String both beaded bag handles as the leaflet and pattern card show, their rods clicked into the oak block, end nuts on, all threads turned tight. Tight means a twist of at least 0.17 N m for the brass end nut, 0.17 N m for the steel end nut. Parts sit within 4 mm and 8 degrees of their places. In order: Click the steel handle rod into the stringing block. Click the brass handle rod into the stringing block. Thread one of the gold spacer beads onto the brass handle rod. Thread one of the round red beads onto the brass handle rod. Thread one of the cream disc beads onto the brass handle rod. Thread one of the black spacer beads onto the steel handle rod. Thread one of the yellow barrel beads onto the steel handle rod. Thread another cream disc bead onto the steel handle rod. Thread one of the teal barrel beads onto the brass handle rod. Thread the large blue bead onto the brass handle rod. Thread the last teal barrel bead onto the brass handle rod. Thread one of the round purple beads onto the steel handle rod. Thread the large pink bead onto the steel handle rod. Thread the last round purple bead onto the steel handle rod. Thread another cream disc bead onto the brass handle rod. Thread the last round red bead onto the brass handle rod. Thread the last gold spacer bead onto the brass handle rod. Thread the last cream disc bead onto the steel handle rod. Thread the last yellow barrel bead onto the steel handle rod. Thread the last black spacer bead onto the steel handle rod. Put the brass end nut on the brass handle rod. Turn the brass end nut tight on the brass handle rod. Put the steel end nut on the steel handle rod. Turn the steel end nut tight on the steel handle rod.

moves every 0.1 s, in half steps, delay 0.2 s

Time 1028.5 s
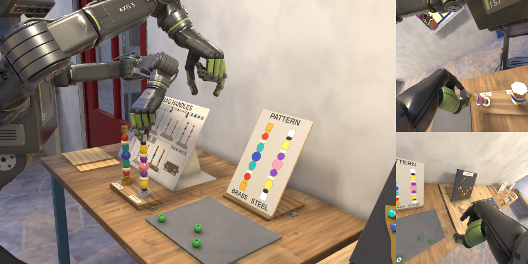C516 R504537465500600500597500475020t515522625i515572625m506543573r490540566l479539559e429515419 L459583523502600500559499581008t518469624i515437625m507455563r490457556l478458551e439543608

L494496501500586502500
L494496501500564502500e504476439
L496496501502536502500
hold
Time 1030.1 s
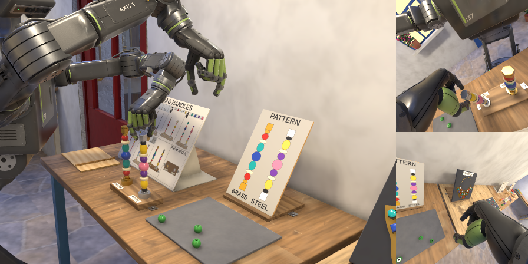C516 R504537465500600500597500476020t515522625i515572625m506543573r490540566l479539559e429515419 L459583523501600501562499578020t516478624i515429625m507457569r490459560l478460554e440538604

L498496500496402501500r500500502l500500502e463446559
L498498502498412500500m500500502
L498498502498420500500r500500502l501500501
L498498500498426500500r500500502l501500501e467414494
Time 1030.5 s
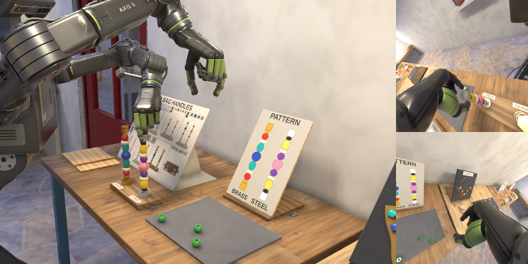C516 R504537465500600500597500476020t515522625i515572625m506543573r490540566l479539559e429515419 L459583523500600501502499600020t515478624i515429625m506457573r490459563l478460557e434530615

L498496500498432500500
L498496502498434500500l500501501
L496498503500434500500e478434458
L496500503500430500500e500476468
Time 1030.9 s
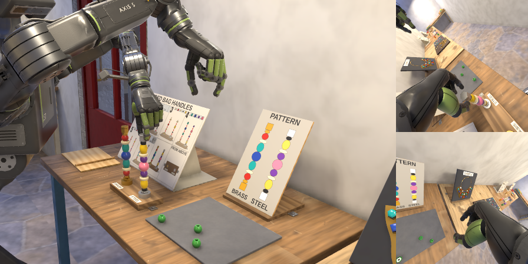C516 R504537465500600500597500476020t515522625i515572625m506543573r490540566l479539559e429515419 L460583523500600500450500586020t515478624i515429625m506457574r490459566l479460559e427512614

L498500502498426500500e519512475
L500498502498420500500
L500496502500408500500
L496498501500402500500
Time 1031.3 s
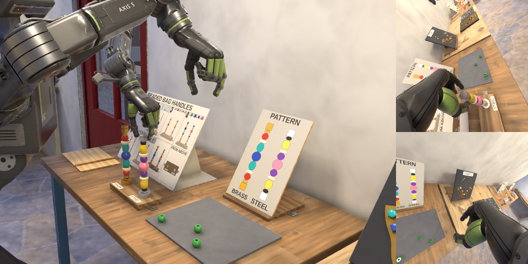C516 R504537465500600500597500476020t515522625i515572625m506543573r490540566l479539559e429515419 L460583523499600500409500541020t515478624i515429625m506457574r490459566l478461559e427505605

L496498499500398498500
L496498501500398500500e516508409
L496498503500398500500e539554432
L497500504498398500500e553592447
